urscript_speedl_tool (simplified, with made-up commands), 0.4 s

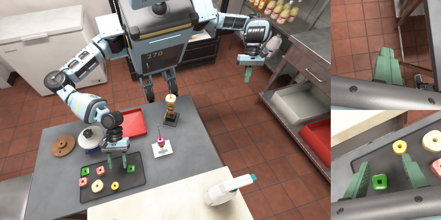R -245 712 215, 3 72 -70, -100 1 -3, 51. L 383 594 599, -3 86 -51, -100 1 8, 0. Base. Camera 824, -4 81 58, 100 5 0

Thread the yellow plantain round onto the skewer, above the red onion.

right: speedl(in_tool([0.055, 0.074, 0.161, -0.12, 0.00, 0.11]), a=5)
right: rq_move(136)
left: speedl(in_tool([0.000, 0.000, 0.000, 0.00, 0.00, 0.00]), a=5)
left: rq_move(254)
set_base([0.000, 0.000, 0.000])
